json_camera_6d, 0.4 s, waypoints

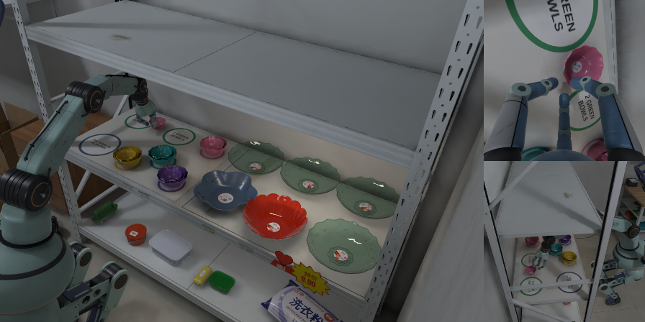R -438 -186 1977, 8 57 82, 98 -20 4, 23, tips 0 -20 147, 17 10 146, -17 10 146. Base. Camera 1070, 4 -82 -58
{"arm": {"position": [-0.438, -0.186, 1.977], "rotation": [-0.190, -0.796, 0.574, 0.978, -0.204, 0.042], "gripper": 0.023, "thumb": [0.000, -0.020, 0.147], "index": [0.017, 0.010, 0.146], "middle": [-0.017, 0.010, 0.146]}, "base": [0.000, 0.000, 0.000]}

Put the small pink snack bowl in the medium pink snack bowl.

{"arm": {"position": [-0.435, -0.175, 1.993], "rotation": [-0.190, -0.797, 0.573, 0.978, -0.204, 0.041], "gripper": 0.008, "thumb": [0.000, -0.011, 0.147], "index": [0.010, 0.006, 0.147], "middle": [-0.010, 0.006, 0.146]}, "base": [0.000, 0.000, 0.000]}
